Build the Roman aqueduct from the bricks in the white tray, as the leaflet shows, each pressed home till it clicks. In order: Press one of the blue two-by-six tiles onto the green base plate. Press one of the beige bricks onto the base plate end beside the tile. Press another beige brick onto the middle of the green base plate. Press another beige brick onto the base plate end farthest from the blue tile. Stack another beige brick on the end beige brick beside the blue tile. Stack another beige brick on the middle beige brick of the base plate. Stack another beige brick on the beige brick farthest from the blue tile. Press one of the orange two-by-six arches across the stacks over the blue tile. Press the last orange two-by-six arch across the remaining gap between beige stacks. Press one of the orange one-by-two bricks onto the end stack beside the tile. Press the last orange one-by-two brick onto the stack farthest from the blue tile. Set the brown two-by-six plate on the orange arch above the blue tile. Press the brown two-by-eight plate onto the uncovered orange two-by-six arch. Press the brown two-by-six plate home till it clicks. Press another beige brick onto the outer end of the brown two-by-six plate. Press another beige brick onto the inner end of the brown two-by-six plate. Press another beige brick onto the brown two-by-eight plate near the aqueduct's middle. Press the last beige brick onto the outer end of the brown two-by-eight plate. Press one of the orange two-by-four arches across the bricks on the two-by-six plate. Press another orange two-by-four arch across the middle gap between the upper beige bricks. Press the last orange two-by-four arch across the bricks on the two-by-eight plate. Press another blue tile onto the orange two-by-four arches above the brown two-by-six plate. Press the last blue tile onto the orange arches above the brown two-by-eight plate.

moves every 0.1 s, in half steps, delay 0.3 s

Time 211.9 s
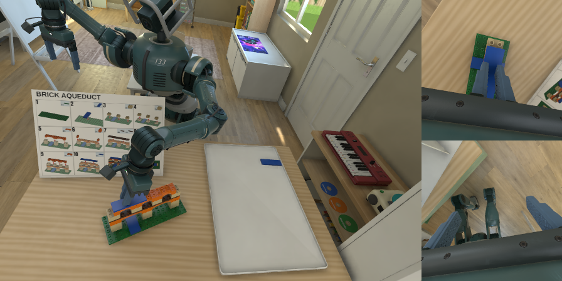C541 R377616467500600500410500543110e344575532 L462651346472595484450500586013e522619412

L504550501
hold
hold
hold
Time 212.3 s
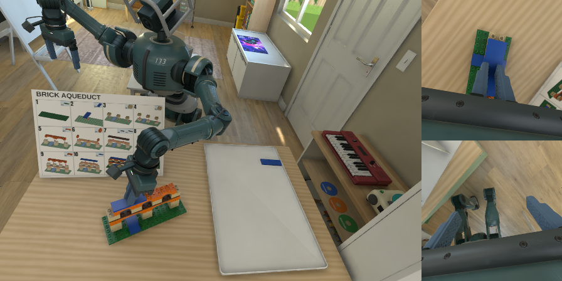C541 R377616467500600499410501543110e344575532 L464653346471594482450501586013e525620412

L500526500
L499504499504500496500
L499490499
L503480503500500500531
L526478519501504499500
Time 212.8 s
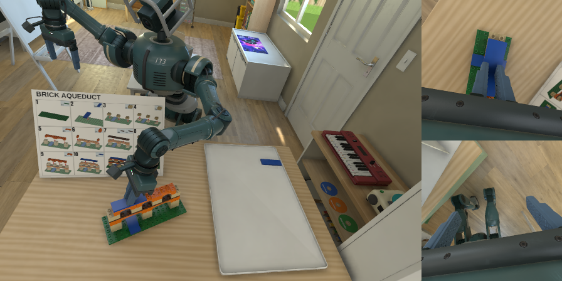C541 R377616467500600499410500543110e344575532 L464653346472595484450500586013e524620412

L558482535503506497500
L585486550503508497500
L598488562504510496500
L607490568504510493500
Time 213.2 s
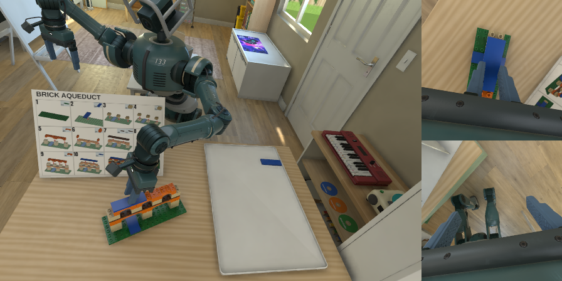C541 R377616467500600500410500543110e344575532 L467649349473595485451500587032e530619414

L608494569504510493500
L608498569505512494500
L609502568504512493500
L609510568504510493500
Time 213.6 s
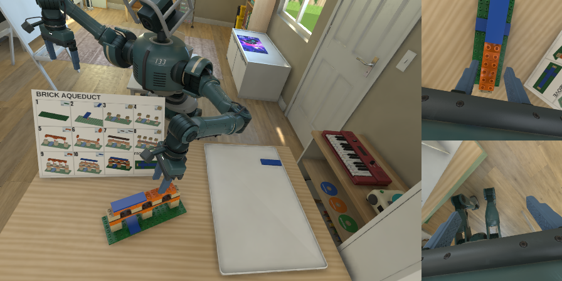C541 R377616466500600500410500543110e344575532 L486647360476596487456501590044e546620420

L608516569504510493500
L607520568505512491500
L608524566504512493500
L608526566504510493500
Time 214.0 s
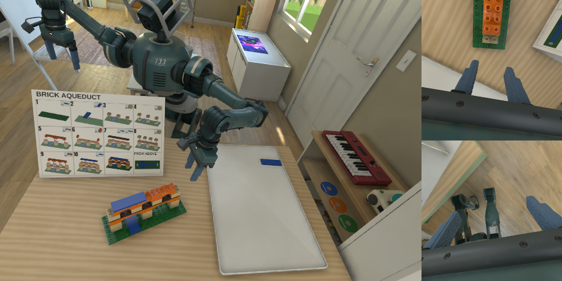C541 R377616466500600500410501543110e344575532 L512648376480598492464501593044e569621439

L607526568504510493500e549496593
L605526566504510493500e538500594
L607526565501510493500
L607528565503510491500
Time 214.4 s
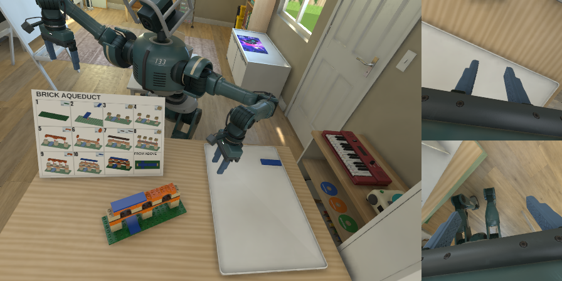C541 R377616466500600500410500543110e344575532 L536653391485599495472500596044e581620459

L607530565503510491500
L604532565503512491500e509498583
L604532565501512493500e504500581
L605534563501510493500e499498574
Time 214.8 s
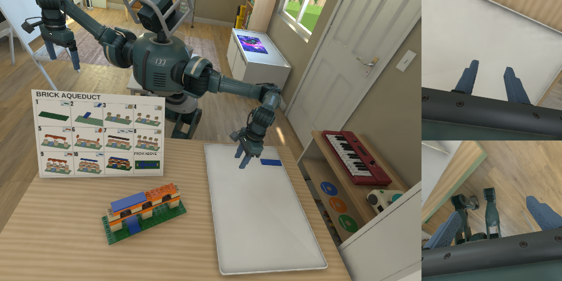C541 R377616467500600500410500543110e344575532 L559659405490599498479500598044e586619479

L605534563503510491500e496500571
L597534561501510493500e495500558
L586532554501508493500e494504547
L565526539501506493500e495504531
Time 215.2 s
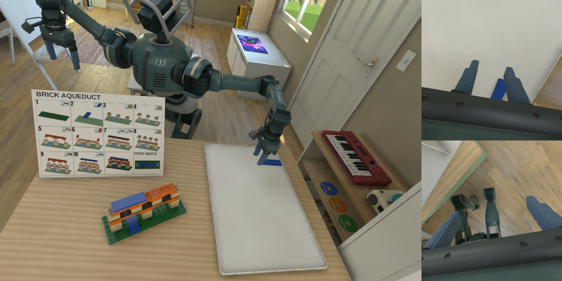C541 R377616466500600500410501543110e344575532 L581666419495600499487500599044e586619496

L542518526
L522510512500502497500
hold
hold
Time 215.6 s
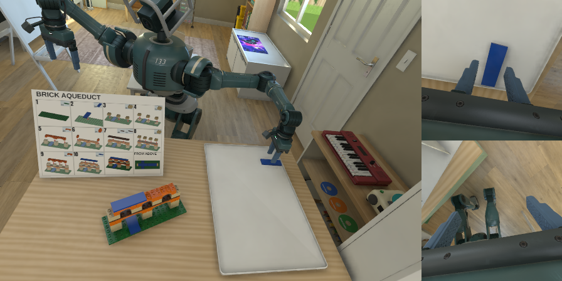C541 R377616467500600500410500543110e344575532 L597672428499600500493500600044e585619502

hold
hold
L499526499
L499550499
L500542500
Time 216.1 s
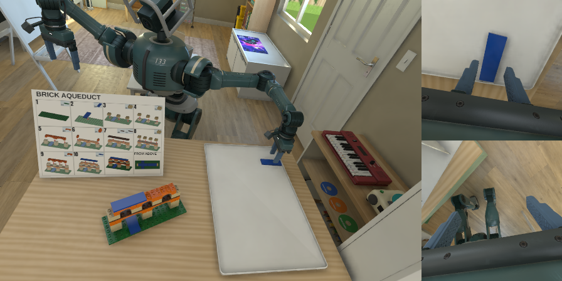C541 R377616466500600500410500543110e344575532 L600673430500600500494500600044e585619504

L500520500500500500460
L500506500500500500460
L500502500500500500463
hold
